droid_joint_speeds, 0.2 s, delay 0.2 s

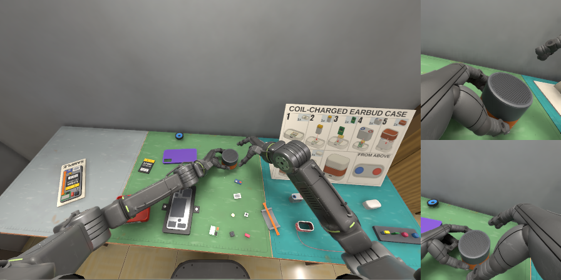R joints 10 31 -22 120 32 -65 54, 487 -111 929, 6 57 -82, 99 -11 -1, 79, tips 13 -7 104, 20 82 106, 5 86 105, -8 34 56, -17 33 51. L joints 28 23 -63 88 2 -19 107, 513 -66 840, 9 -86 -50, -99 -10 0, 56, tips 11 -6 105, 19 -75 106, 5 -73 105, -8 -35 48, -18 -34 43. Torso joints 773. Base. Camera 130 0 1438, 64 0 -77, 0 -100 0

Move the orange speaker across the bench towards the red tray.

[-0.02, -0.08, -0.07, -0.07, -0.11, 0.06, 0.00, 0.03, 0.000, 0.000, 0.000, 0.000, 0.000, 0.000, 0.000, 0.000, 0.000, 0.000, 0.000, 0.000, 0.000, 0.000, 0.000, -0.09, -0.02, 0.05, -0.09, -0.06, 0.12, -0.02, 0.49, 0.000, 0.000, 0.000, 0.000, 0.000, 0.000, 0.000, 0.000, 0.000, 0.000, 0.000, 0.000, 0.000, 0.000, 0.000, 0.000, 0.000, 0.000, 0.00]
